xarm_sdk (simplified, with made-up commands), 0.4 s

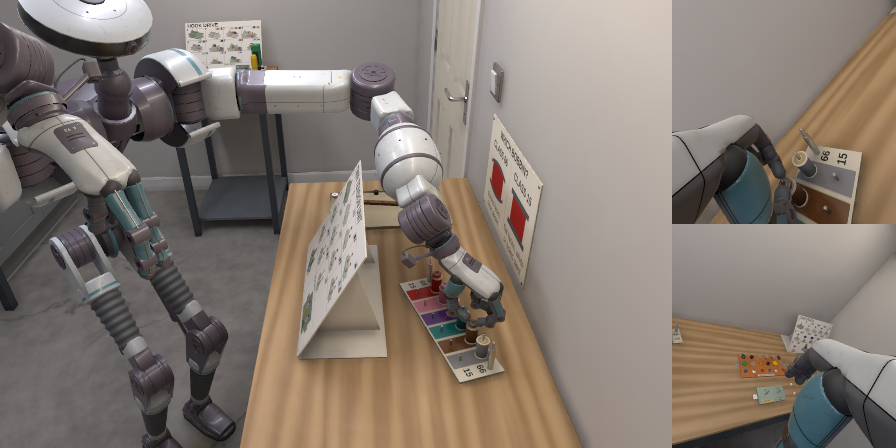R 636 -292 1269, 0 0 -100, 100 0 0, 119, tips 21 -14 152, 30 130 154, 6 130 155. L 895 265 857, 6 1 -100, -97 -22 -6, 3, tips 24 -40 133, 27 -73 136, 9 -55 83. Base. Camera 1231 -547 1643, -56 64 -53, 77 64 -4
right.set_servo_cartesian([636.5, -291.5, 1269.5, 179.9, -0.3, 90.0])
right.set_gripper_position(850)
right.move_thumb(21.3, -13.6, 151.9)
right.move_index(30.0, 129.6, 153.6)
right.move_middle(5.7, 130.3, 154.5)
left.set_servo_cartesian([895.3, 265.4, 857.3, -176.7, 0.0, -77.3])
left.set_gripper_position(24)
left.move_thumb(24.3, -40.4, 132.9)
left.move_index(26.7, -73.3, 135.8)
left.move_middle(8.8, -55.1, 82.8)
base.move(0.0, 0.0, 0.0)

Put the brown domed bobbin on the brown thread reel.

right.set_servo_cartesian([636.6, -291.6, 1269.4, 179.9, -0.3, 90.0])
right.move_index(30.0, 129.5, 153.6)
right.move_middle(5.7, 130.2, 154.5)
left.set_servo_cartesian([895.3, 265.4, 857.2, -176.8, 0.0, -77.3])
left.set_gripper_position(41)
left.move_thumb(24.3, -38.3, 133.0)
left.move_index(26.7, -75.4, 135.9)
left.move_middle(8.8, -54.6, 83.1)
base.move(0.1, 0.0, 0.0)
